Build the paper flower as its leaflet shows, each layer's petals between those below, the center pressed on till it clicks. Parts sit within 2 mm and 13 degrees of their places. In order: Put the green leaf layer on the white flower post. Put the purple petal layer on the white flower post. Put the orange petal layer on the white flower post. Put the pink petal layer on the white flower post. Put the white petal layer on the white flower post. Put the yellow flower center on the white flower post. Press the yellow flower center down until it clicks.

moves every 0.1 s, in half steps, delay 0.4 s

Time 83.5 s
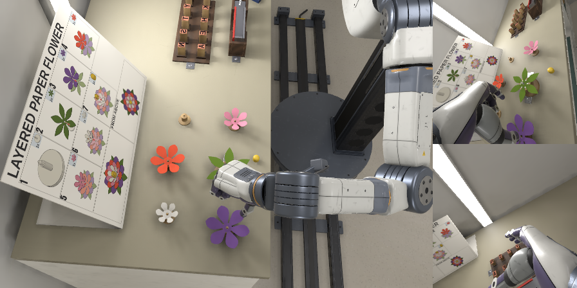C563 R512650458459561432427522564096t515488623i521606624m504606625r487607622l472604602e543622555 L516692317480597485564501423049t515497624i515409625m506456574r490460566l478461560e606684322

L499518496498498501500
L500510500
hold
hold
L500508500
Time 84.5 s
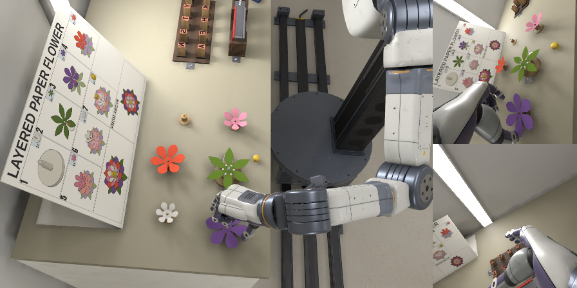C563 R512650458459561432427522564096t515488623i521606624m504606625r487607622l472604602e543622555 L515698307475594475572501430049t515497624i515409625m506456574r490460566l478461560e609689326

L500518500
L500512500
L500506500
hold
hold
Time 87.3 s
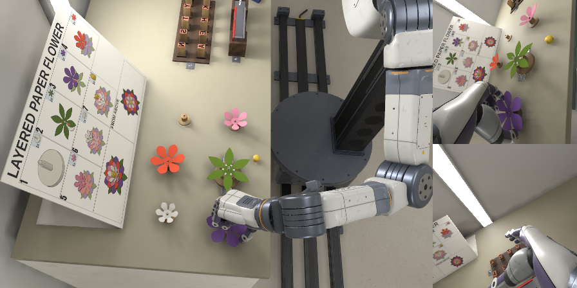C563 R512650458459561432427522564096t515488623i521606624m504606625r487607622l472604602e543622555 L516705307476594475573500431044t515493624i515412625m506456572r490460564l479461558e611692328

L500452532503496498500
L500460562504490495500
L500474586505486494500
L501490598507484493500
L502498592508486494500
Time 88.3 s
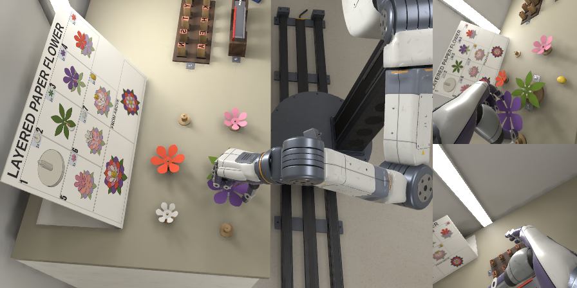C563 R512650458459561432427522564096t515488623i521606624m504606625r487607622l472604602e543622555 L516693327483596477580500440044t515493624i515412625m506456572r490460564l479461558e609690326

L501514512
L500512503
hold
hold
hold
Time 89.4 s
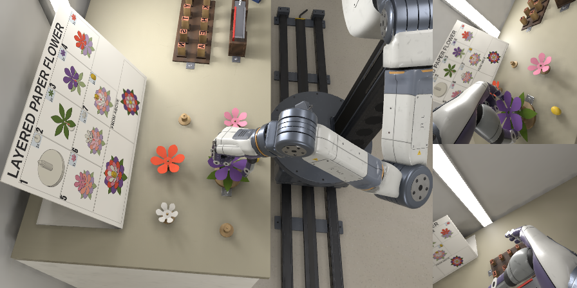C563 R512650458459561432427522564096t515488623i521606624m504606625r487607622l472604602e543622555 L516697340487597479583499445044t515493624i515412625m506456572r490460564l479461558e609692328

L500508500
L500508500
L500508500
L500510500t501498500
L500508500
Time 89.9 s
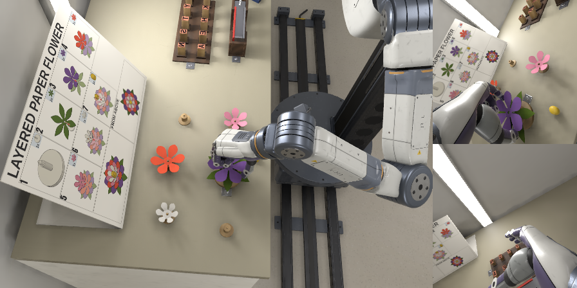C563 R512650458459561432427522564096t515488623i521606624m504606625r487607622l472604602e543622555 L516699340487597479583499445044t515493624i515412625m506456572r490460564l479461558e610693329

hold
L500502500
hold
hold
hold
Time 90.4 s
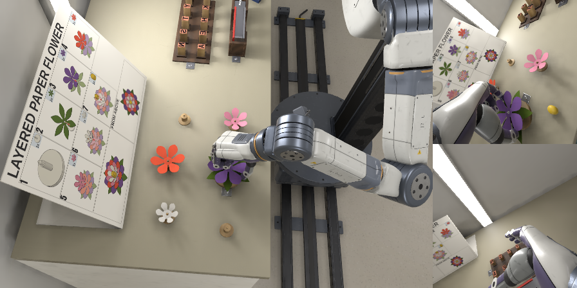C563 R512650458459561432427522564096t515488623i521606624m504606625r487607622l472604602e543622555 L516701340487597479583499445044t515493624i515412625m506456572r490460564l479461558e611694330

Lt500499500i500501500
L500498500t499500500i500501500
L500496500t500502500i500498500
Lt500505500i500495500
L500496500t500508500i500492500r500500501
L500496500t500506500i500495500m500500501l500500501
L500494500t500503500i500499500r500500501
L500490500m500500502r500500501
L500484500m500500501l501500501
L497476500
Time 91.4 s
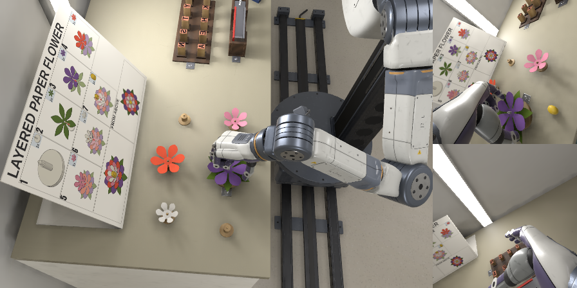C563 R512650458459561432427522564096t515488623i521606624m504606625r487607622l472604602e543622555 L516701340487597479583499445051t515498624i515407625m506456572r490460564l479461558e611694330

L484466502501498502500
L465460506498496501500
L436468514495492503500
L411482520493486505500
L397494522492484506500
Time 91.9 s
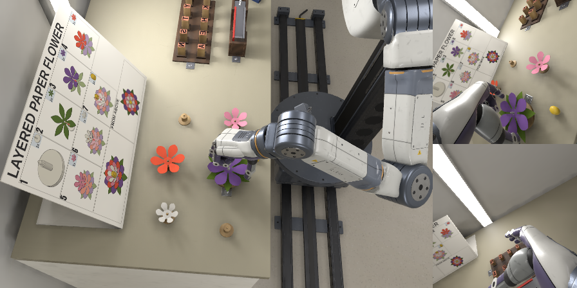C563 R512650458459561432427522564096t515488623i521606624m504606625r487607622l472604602e543622555 L516698340487597479583499445055t515501624i515406625m506456574r490460566l479461559e610693328

L399500521491484509500
L408504519491486509500
L421506517493488507500
L438512513495490506500
L454520511
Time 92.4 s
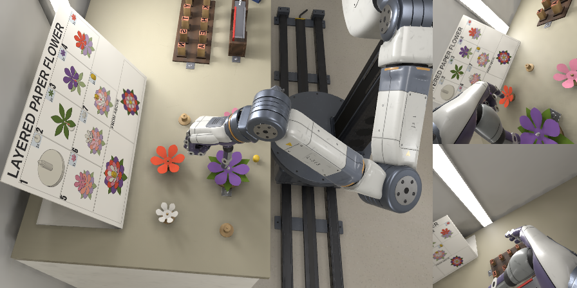C563 R512650458459561432427522564096t515488623i521606624m504606625r487607622l472604602e543622555 L500692343487596474588499452055t515501624i515406625m506456574r490460566l479461560e595683322

L475524506
L490520503498498501500
L500512500
L501506502
hold
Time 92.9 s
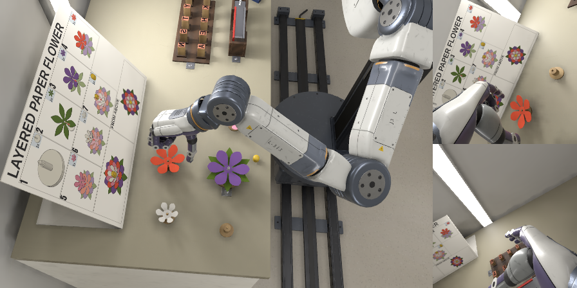C563 R512650458459561432427522564096t515488623i521606624m504606625r487607622l472604602e543622555 L481694346485594468592501461055t515501624i515406625m506456574r490460566l479461560e580682325

hold
hold
L500508500t500494500i500505500
L500516500
L500526500500502500500t500494500i500505500
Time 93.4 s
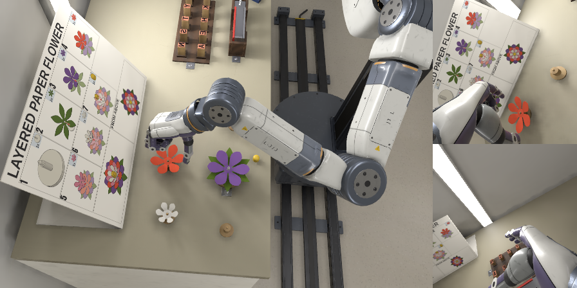C563 R512650458459561432427522564096t515488623i521606624m504606625r487607622l472604602e543622555 L480697347485593467592501462055t515501624i515406625m506456574r490460566l479461560e580683326

L500532500t500495500i500504500
L500532500t501485500i501514500m500500498r500500498l500500498
L500528500t500494500i500506500m500500499r501500500l500500499
L500520500t500503500i500497500m500500501r500500501l500500501
L500514500l500500501
L500508500t500506500
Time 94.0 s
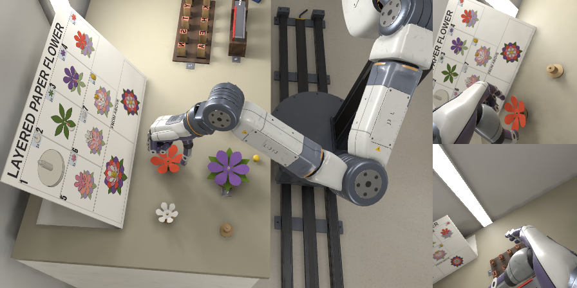C563 R512650458459561432427522564096t515488623i521606624m504606625r487607622l472604602e543622555 L480701347485593467592501461044t515494624i515412625m506456574r490460566l479461560e581684326

Lt500502500
hold
hold
hold
L500498500t500495500i500505500
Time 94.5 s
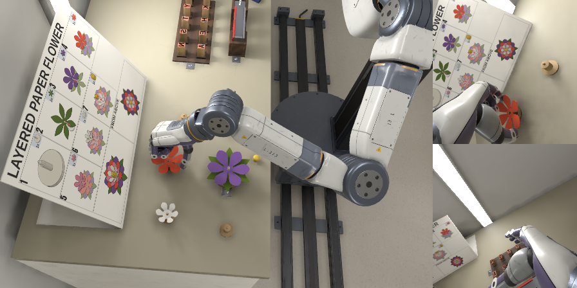C563 R512650458459561432427522564096t515488623i521606624m504606625r487607622l472604602e543622555 L480706347485593467592501461042t515492624i515414625m506456574r490460566l479461559e583686327

hold
L501498502t500499500i500501500
Lt500499500i500501500m500500499r500500499
Ll500500499
Lm500500498
Lr500500499
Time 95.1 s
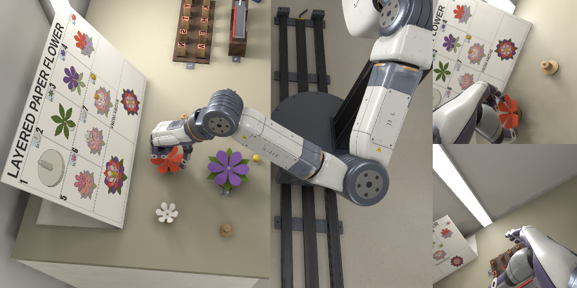C563 R512650458459561432427522564096t515488623i521606624m504606625r487607622l472604602e543622555 L480706347485593467592501461038t515490624i515417625m506456574r490460566l479461559e583686327

Lt500499500
hold
hold
L500498500
L500496500
L500494500
L500492500
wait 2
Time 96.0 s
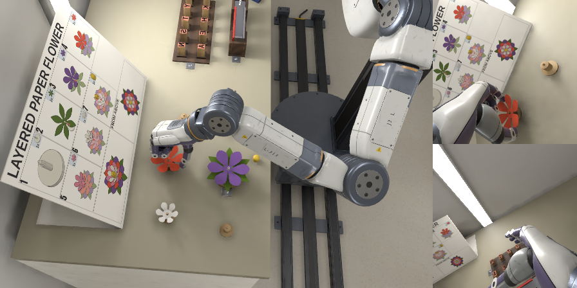C563 R512650458459561432427522564096t515488623i521606624m504606625r487607622l472604602e543622555 L480705347485593467592501461038t515490624i515417625m506456572r490460565l478461559e583686327

hold
L500494500
L500486500
L500474500
L504466499500502500500
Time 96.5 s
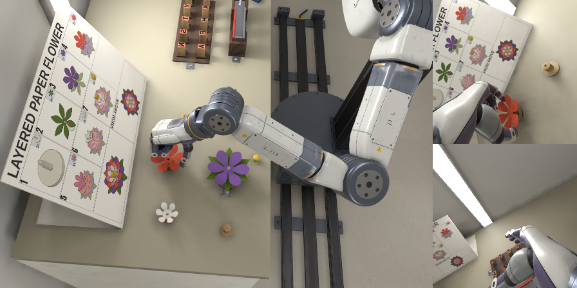C563 R512650458459561432427522564096t515488623i521606624m504606625r487607622l472604602e543622555 L480704347485593467592501461038t515490624i515417625m506456572r490460565l478461559e582685327

L518458497501510502500e506484488
L533452494500518500500
L551462488500528500500
L564478486500536500500
L571492486502540499500e573492482
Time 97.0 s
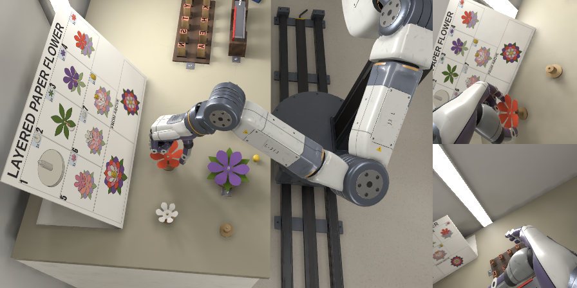C563 R512650458459561432427522564096t515488623i521606624m504606625r487607622l472604602e543622555 L481699347484593467592501460038t515490624i515417625m506456572r490460565l478461559e581684326

L571496486502542499500e568510496
L570500484500542500500
L571502486500542500500
L573504485499542498500
L568504486500540497500
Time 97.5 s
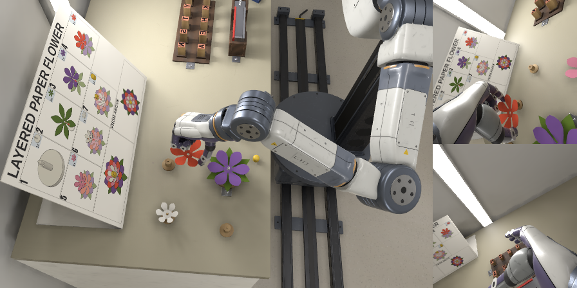C563 R512650458459561432427522564096t515488623i521606624m504606625r487607622l472604602e543622555 L495692345476593473577502437038t515490624i515417625m506456572r490460565l478461559e593679320

L557508486500532497500
L546512489502522499500
L530518493502512499500
L515516497
L503510498
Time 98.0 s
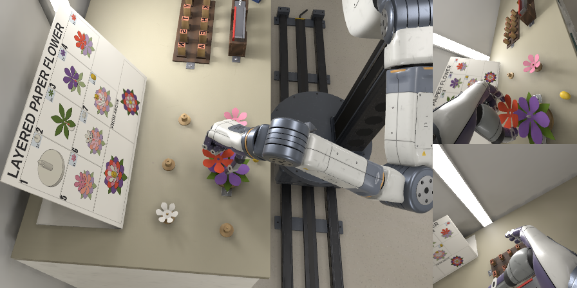C563 R512650458459561432427522564096t515488623i521606624m504606625r487607622l472604602e543622555 L511692342467593483551502414038t515490624i515417625m506456572r490460565l478461559e607684322

L500506500499500498500
hold
hold
hold
L499504498502500496500
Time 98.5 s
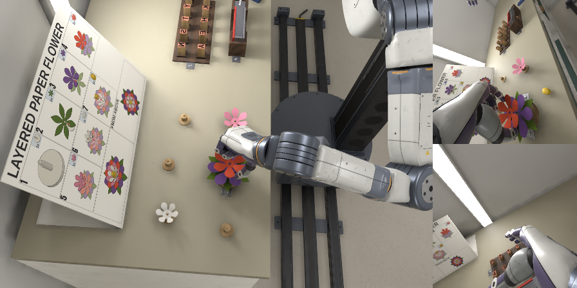C563 R512650458459561432427522564096t515488623i521606624m504606625r487607622l472604602e543622555 L517695340467593486544502410038t515490624i515417625m506456572r490460565l478461559e611688325

L499508498504500495500
L496510498505500494500
L497510500504500495500
L497510500502500496500
L500510500
L500508500
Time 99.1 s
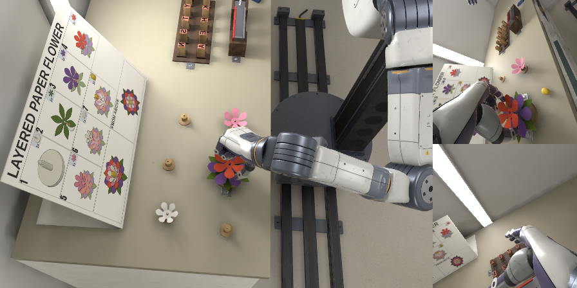C563 R512650458459561432427522564096t515488623i521606624m504606625r487607622l472604602e543622555 L517696340469594487544502410038t515490624i515417625m506456572r490460565l478461559e611687325

L500508500
L500506500
L500506500
hold
hold
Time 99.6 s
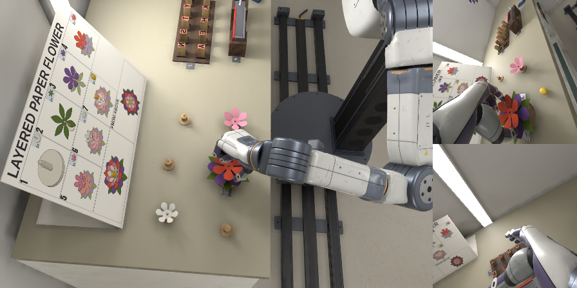C563 R512650458459561432427522564096t515488623i521606624m504606625r487607622l472604602e543622555 L516699340471595489544503410038t515490624i515417625m506456572r490460565l478461559e610687325

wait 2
L500498500t501500500i500501500
Lt500502500i500498500
L500496500t500505500i500495500
L500496500t500505500i500495500
L500496500t500504500i500496500m500500501r500500501
L500494500l500500501
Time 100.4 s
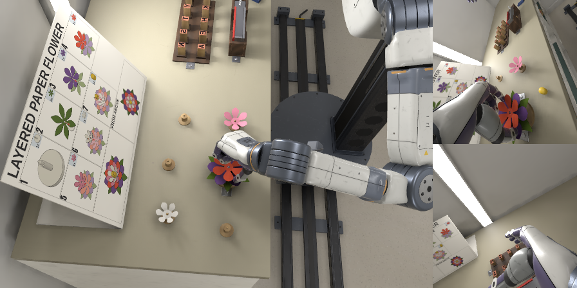C563 R512650458459561432427522564096t515488623i521606624m504606625r487607622l472604602e543622555 L516700340471595488544502410038t515490624i515417625m506456572r490460565l478461559e611688325

L500490500m500500501
L500484500m500500501l501500501
L500478503
L502472520
L506470540
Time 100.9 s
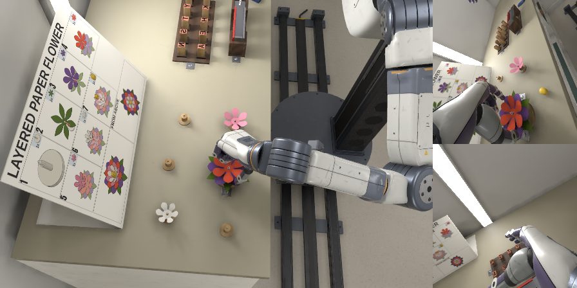C563 R512650458459561432427522564096t515488623i521606624m504606625r487607622l472604602e543622555 L516699340471595488544502410046t515495624i515411626m506456573r490460565l478461559e610687325

L511478566500498497500
L512488585500496497500
L514496598502496499500
L513500597502496499500
L512502585502496499500
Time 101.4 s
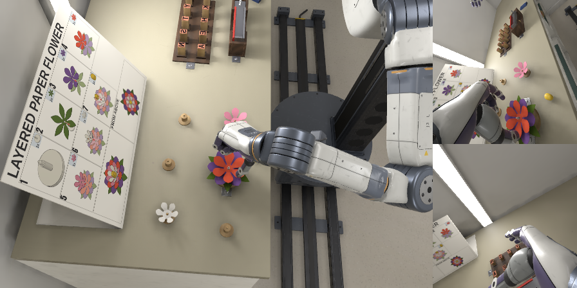C563 R512650458459561432427522564096t515488623i521606624m504606625r487607622l472604602e543622555 L517693344471595488544502410047t515496624i515411626m506456574r490460566l479461560e609685323

L511506573502496499500
L509512557
L507518541500498500500
L503520525
L501518509
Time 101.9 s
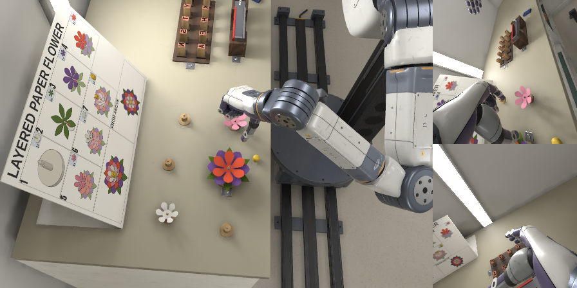C563 R512650458459561432427522564096t515488623i521606624m504606625r487607622l472604602e543622555 L520692366473596487547502412047t515496624i515411626m506456574r490460566l479461560e607685323

L500512500
hold
hold
hold
L500508500t500495500i500504500
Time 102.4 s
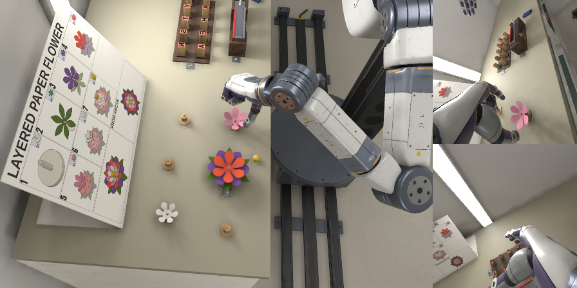C563 R512650458459561432427522564096t515488623i521606624m504606625r487607622l472604602e543622555 L521696375474596487549502413047t515496624i515411626m506456574r490460566l479461560e606685323

L500518500
L500528500t500495500i500504500
L502530499t500496500i500504500
L502530499t500496500i500505500
L500526500t500495500i500505500
L500520500t500483498i501516498m500500498r500500498l500500498
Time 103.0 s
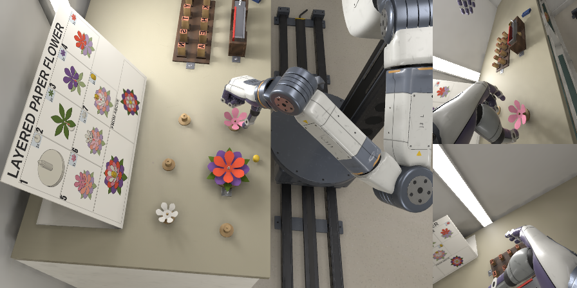C563 R512650458459561432427522564096t515488623i521606624m504606625r487607622l472604602e543622555 L521698375474596487549502413042t515492624i515414626m506456574r490460566l479461560e607687324

L500514500t500496500i500505500m499500500r500499500l500500499
Lt500504500i500496500m500500501r500500501l500500501
Li499491501l500500501
Li500495500
Li500499500
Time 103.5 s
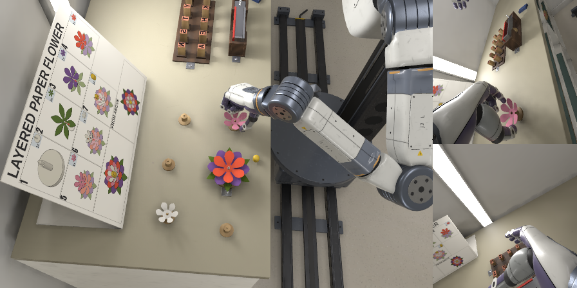C563 R512650458459561432427522564096t515488623i521606624m504606625r487607622l472604602e543622555 L521704375474596487549502413028t515483624i515424625m506456574r490460565l479461559e610689326

hold
hold
hold
Lt500498500i500501500
Lm500500499r500500499l500500499
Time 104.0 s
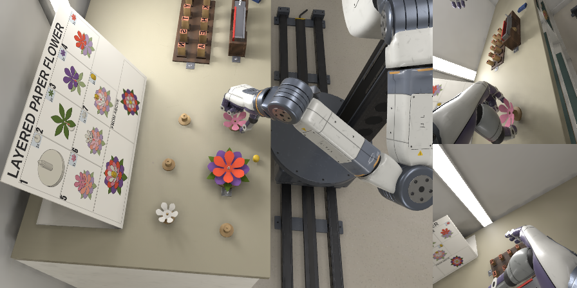C563 R512650458459561432427522564096t515488623i521606624m504606625r487607622l472604602e543622555 L521705375474596487549502413033t515487624i515420625m506456574r490460566l479461560e611689326

Li500501500r500500499l501500500
Lt500499500i500501500
Lt500499500i500502500
hold
Lt500498500i500503500m500500501r500500501
Lt500499500i500501500m499500500r500499500
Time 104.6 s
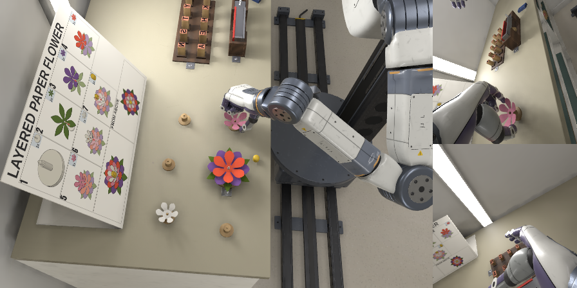C563 R512650458459561432427522564096t515488623i521606624m504606625r487607622l472604602e543622555 L521705375474596487549502413032t515485624i515420625m506456574r490460565l479461559e611689326

Lt500498500i500501500m500500499r500500499l500500499
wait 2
L500498500
L500496500
L500494500i500502500
L500494500
hold
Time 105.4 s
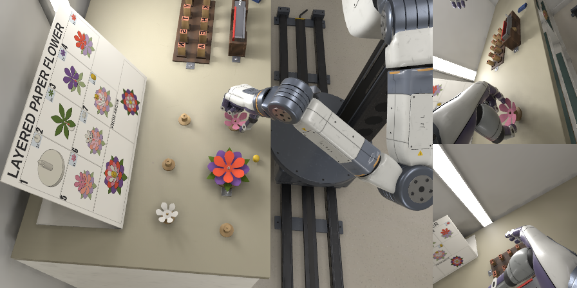C563 R512650458459561432427522564096t515488623i521606624m504606625r487607622l472604602e543622555 L521705375474596487549502413030t515484624i515422626m506456573r490460565l479461558e611689326

L500498500
hold
hold
L500494500
L500488500
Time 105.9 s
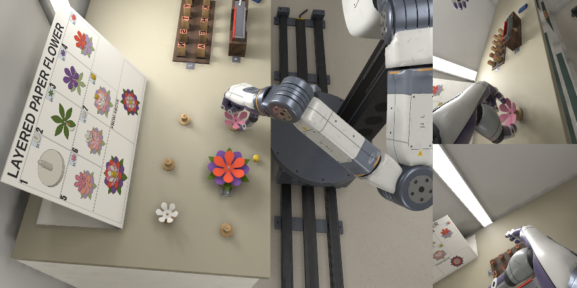C563 R512650458459561432427522564096t515488623i521606624m504606625r487607622l472604602e543622555 L521704375474596487549502413030t515484624i515422626m506456573r490460565l479461558e610689326

L500476500
L499466498
L497454485500494500500
L494450467500486500500
L490460438500474500500
L487478416502466499500
L485492407502462499500
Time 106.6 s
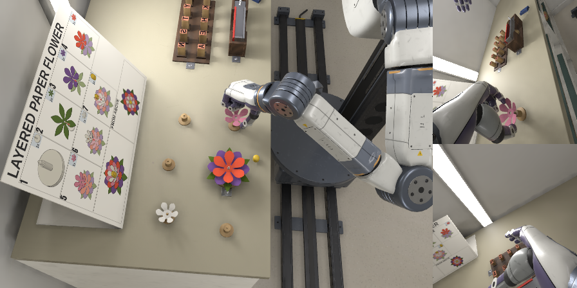C563 R512650458459561432427522564096t515488623i521606624m504606625r487607622l472604602e543622555 L521700375474596487549502413030t515484624i515423626m506456573r490460565l479461558e608687324

L485498407499462498500
L485500417497466500500
L488504428498470501500
L491508443498478501500
L493512456500486500500
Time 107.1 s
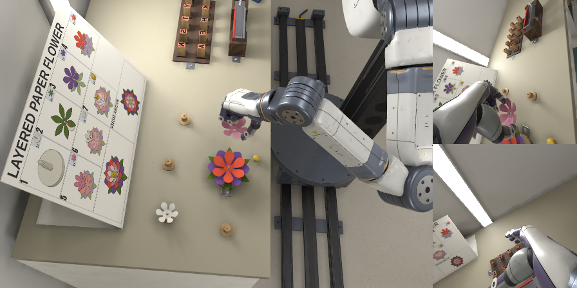C563 R512650458459561432427522564096t515488623i521606624m504606625r487607622l472604602e543622555 L519692359477596483567502425030t515484624i515423626m506456573r490460565l479461558e610686324

L496512473500492500500
L498514487
L500510497
hold
hold
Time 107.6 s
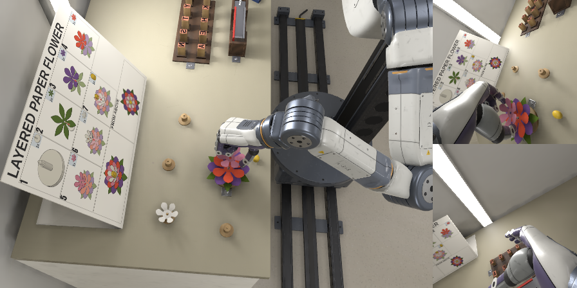C563 R512650458459561432427522564096t515488623i521606624m504606625r487607622l472604602e543622555 L516693342482596478582502442030t515484624i515423626m506456573r490460565l479461558e612688325

hold
L500504500
L499508498
L499512498
L499512498
L500510500
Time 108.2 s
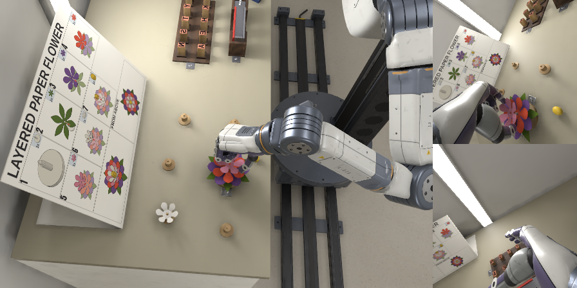C563 R512650458459561432427522564096t515488623i521606624m504606625r487607622l472604602e543622555 L516695341482596478583502444030t515484624i515423626m506456573r490460565l479461558e613689326

L500506500
L500504500
L500504500
L500504500
L500504500
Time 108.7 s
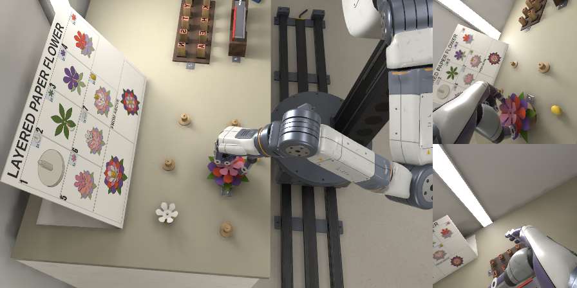C563 R512650458459561432427522564096t515488623i521606624m504606625r487607622l472604602e543622555 L516697341482596477582502444030t515484624i515423626m506456573r490460565l479461558e614689326

hold
hold
hold
hold
hold
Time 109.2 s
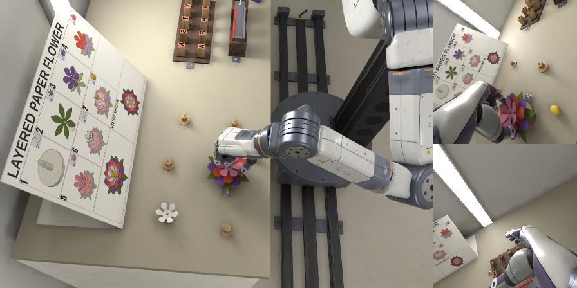C563 R512650458459561432427522564096t515488623i521606624m504606625r487607622l472604602e543622555 L516698341482596477583502444030t515484624i515423626m506456573r490460565l479461558e614690327

hold
hold
hold
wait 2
Lt499499500i500501500
L500498500
